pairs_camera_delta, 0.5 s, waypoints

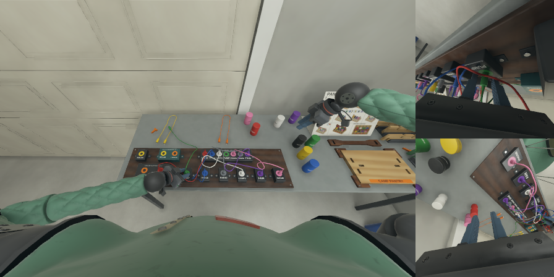R 448 -68 682, -30 41 86, -51 70 -50, 27. L -126 191 792, 50 2 86, -70 -58 42, 31. Base. Head 0 54. Camera 816, 0 -58 -81

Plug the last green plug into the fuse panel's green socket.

R: position x=+0 y=+0 z=+0 rotation rx=+0.0 ry=+0.0 rz=+0.0 | L: position x=-9 y=-12 z=-27 rotation rx=-2.4 ry=-0.4 rz=+4.4 | base forward=+0 left=+0 turn_left=+0.0 | head pan=-0.1 tilt=-0.1
